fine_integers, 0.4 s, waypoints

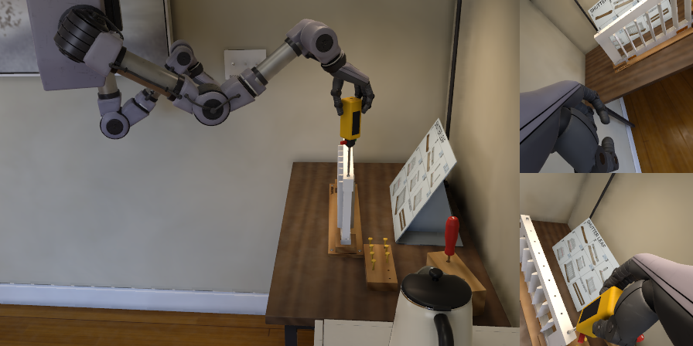R 693 -219 424, -1 1 -100, 96 27 -1, 35, tips 12 21 124, 23 70 125, 5 73 125, -13 75 121, -32 67 109. L 371 285 306, -12 5 -99, -99 0 12, 9, tips 15 -29 108, 22 -63 109, 5 -43 74, -11 -40 66, -27 -37 60. Base. Camera 199 -1651 853, 16 91 -37, 98 -18 -3
69344,-21940,42420,-18893,-24892,-61,3548,1233,2089,12386,2255,6998,12500,500,7276,12537,-1330,7507,12105,-3218,6665,10900,37078,28519,30645,21765,-21835,-1889,894,1541,-2929,10779,2236,-6314,10929,500,-4332,7377,-1130,-4007,6599,-2700,-3742,5950,0,0,0

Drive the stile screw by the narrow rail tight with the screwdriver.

69160,-21851,41619,-19198,-24688,-77,1945,2929,7111,9948,2051,4553,11631,500,5678,11997,-1453,6779,11958,-3256,6642,10898,36958,28573,30584,21786,-21760,-1898,973,1543,-2935,10778,2232,-6320,10925,500,-4348,7311,-1136,-4009,6532,-2726,-3733,5894,42,-22,-2
